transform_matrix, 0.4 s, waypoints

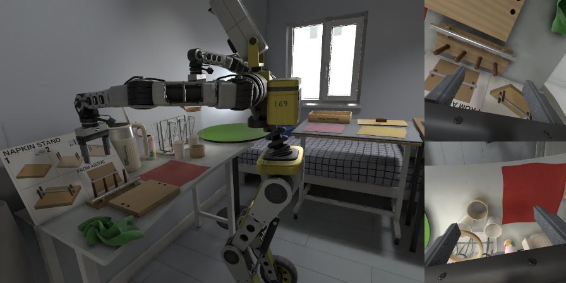R 375 -150 1107, 0 0 -100, 0 100 0, 110. L 583 345 953, 2 -1 -100, 2 100 -1, 86. Base. Camera -188 1001 1240, 39 -88 -28, -92 -38 -7
right matrix: -1.000 0.000 0.000 0.375 0.000 1.000 0.000 -0.150 0.000 0.000 -1.000 1.107; gripper: 0.110
left matrix: -1.000 0.019 0.018 0.583 0.019 1.000 -0.009 0.345 -0.018 -0.009 -1.000 0.953; gripper: 0.086
base: 0.000 0.000 0.000

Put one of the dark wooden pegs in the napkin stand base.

right matrix: -1.000 0.000 0.000 0.374 0.000 1.000 0.000 -0.150 0.000 0.000 -1.000 1.107
left matrix: -0.954 0.182 0.239 0.635 0.176 0.983 -0.044 0.348 -0.244 0.000 -0.970 0.886; gripper: 0.032
